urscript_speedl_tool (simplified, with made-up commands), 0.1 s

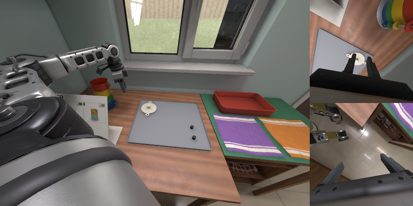R 375 246 -49, 0 100 0, 71 0 71, 110. L -180 327 523, 11 99 4, -19 -2 98, 32. Base. Head 45 40. Camera 1321, 0 64 77, 100 0 0

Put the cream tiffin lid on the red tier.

right: speedl(in_tool([0.000, 0.000, 0.000, 0.00, 0.00, 0.00]), a=5)
right: rq_move(0)
left: speedl(in_tool([-0.181, -0.015, 0.147, -0.09, -0.18, -0.46]), a=5)
left: rq_move(170)
set_base([0.000, 0.000, 0.00])
set_head([0.00, 0.00])
